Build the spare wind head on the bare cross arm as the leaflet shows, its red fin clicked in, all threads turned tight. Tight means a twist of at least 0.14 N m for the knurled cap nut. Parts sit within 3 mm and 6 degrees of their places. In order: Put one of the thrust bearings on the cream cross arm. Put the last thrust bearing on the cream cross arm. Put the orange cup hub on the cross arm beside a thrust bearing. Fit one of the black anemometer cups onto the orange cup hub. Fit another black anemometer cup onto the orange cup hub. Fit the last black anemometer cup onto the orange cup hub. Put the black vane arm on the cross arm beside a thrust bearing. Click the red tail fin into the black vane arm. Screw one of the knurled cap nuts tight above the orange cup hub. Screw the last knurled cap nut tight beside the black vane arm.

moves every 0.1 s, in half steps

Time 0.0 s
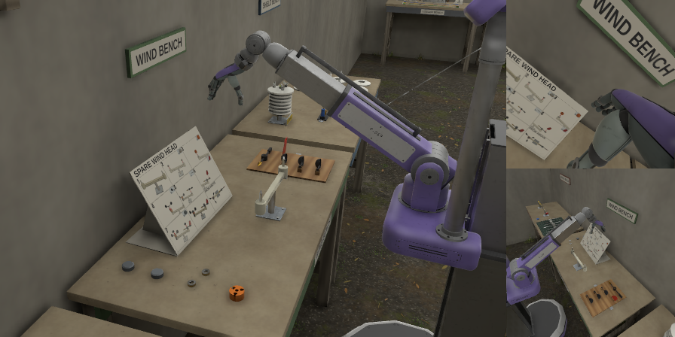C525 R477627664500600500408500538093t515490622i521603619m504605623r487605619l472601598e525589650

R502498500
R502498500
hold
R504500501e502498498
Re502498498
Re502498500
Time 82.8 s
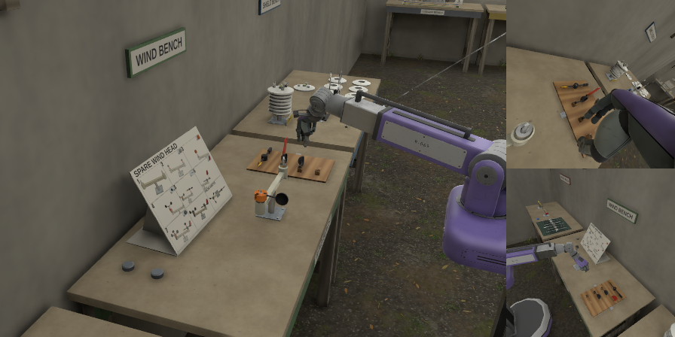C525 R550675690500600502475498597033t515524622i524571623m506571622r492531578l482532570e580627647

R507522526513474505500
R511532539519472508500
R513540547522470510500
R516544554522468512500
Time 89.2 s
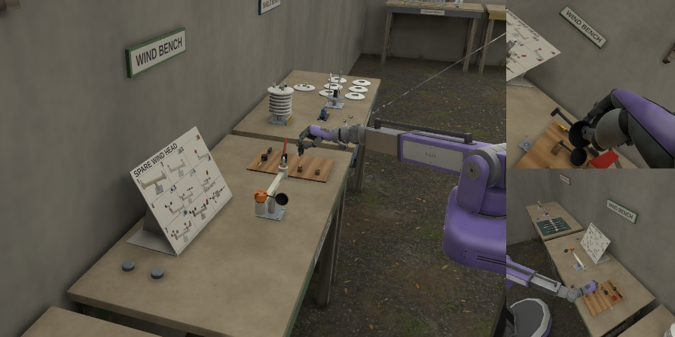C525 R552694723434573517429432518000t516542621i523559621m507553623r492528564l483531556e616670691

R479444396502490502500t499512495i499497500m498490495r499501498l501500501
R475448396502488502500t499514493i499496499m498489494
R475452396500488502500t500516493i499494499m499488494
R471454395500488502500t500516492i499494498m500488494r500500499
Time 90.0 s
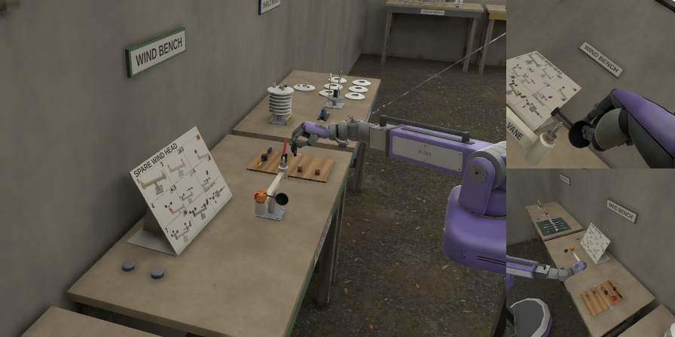C525 R540675681431572508429430506000t516543621i523558622m506552623r492529564l483531556e610655659

R454466398502486502500t499515493i499495499m499489494
R450470397502486502500t498513494i499496499m500490495
R446474400502486502500t499515493i499494498m501490494
R443478402499486504500i499493498
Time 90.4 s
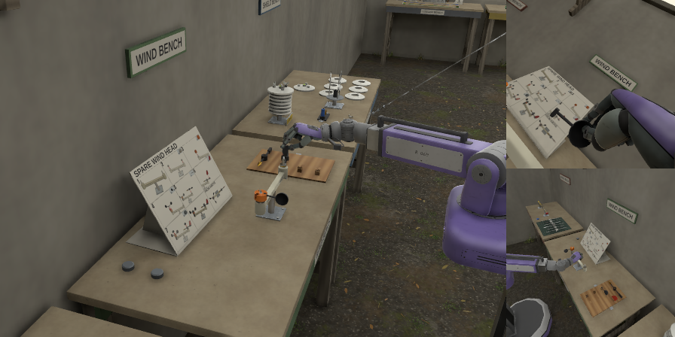C525 R530669660430571503429430499000t516543621i523559622m505551622r492529564l483531556e602651645

R439484405499486504500
R434490406502486502500t498515493
R430498407502484502500
R427506413500486502500
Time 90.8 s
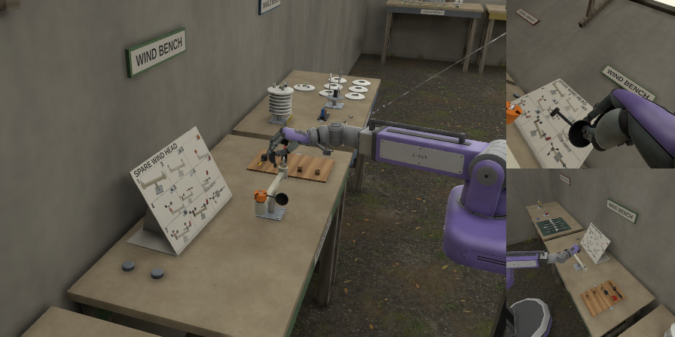C525 R517667641429570496430429491000t516543621i523559622m504550622r492529564l483531556e591650634

R431516424500486502500
R440526438500488502500
R459532458500492502500
R476530475500496502500t497515493i499492498m501491495
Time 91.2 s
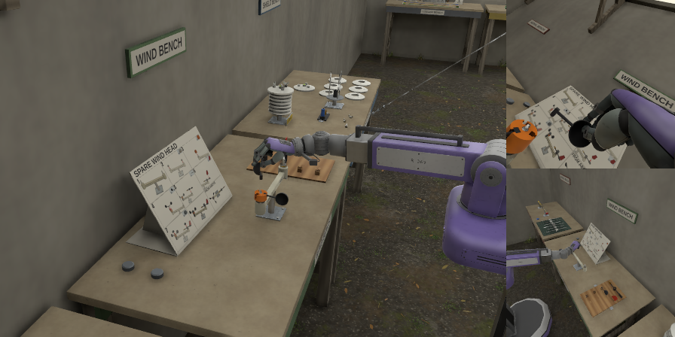C525 R505672628429569491432428486000t516543621i523559622m504550622r492529564l483531556e580654628

R490522490500498500500
R498510498500498500500
Rt495515493i499493498m499492496
hold
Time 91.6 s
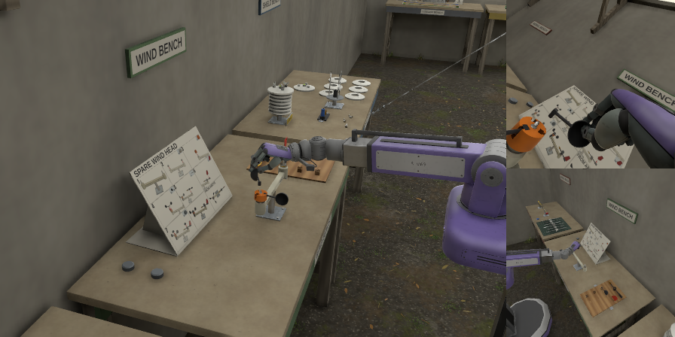C525 R503675627429569490432428485000t517543621i523558622m507551622r492529564l483531556e579657627

hold
hold
hold
R504498503
hold
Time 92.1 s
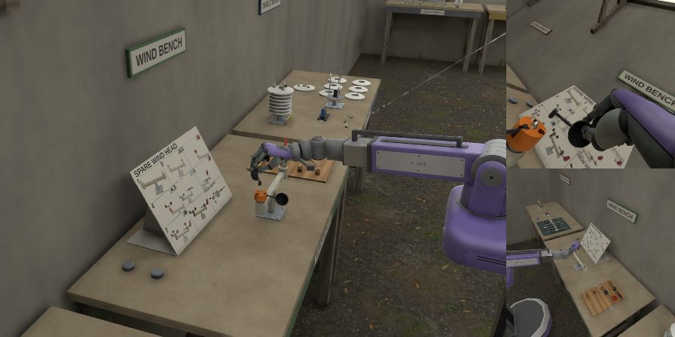C525 R503675627429569490432428485000t517543621i523558622m507551622r492529564l483531556e579657627

hold
hold
Rt494515492i499494498
hold
hold
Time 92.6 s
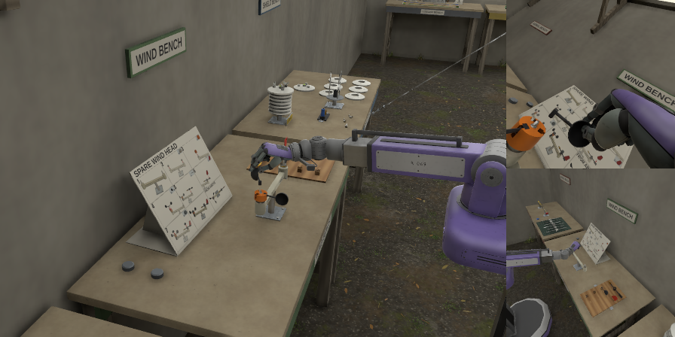C525 R503675627429569490432428485000t517543621i523559622m507551622r492529564l483531556e579657627

R501508504500498500500
R501518506500496500500
R499522506500494500500t493514493
R499520504500494498500
